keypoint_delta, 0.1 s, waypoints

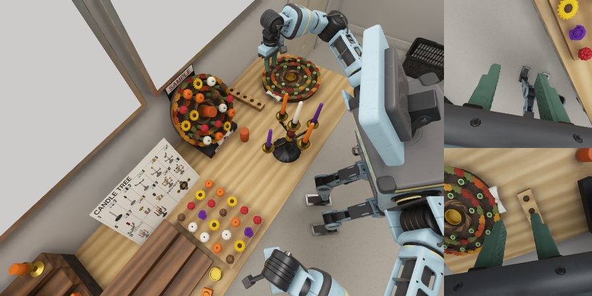R 142 779 822, 5 100 -6, -75 0 -66, 32. L 74 843 -6, 0 100 0, -13 0 99, 44. Base. Camera 1113, -9 88 46, 99 11 0

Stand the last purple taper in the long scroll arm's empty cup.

done
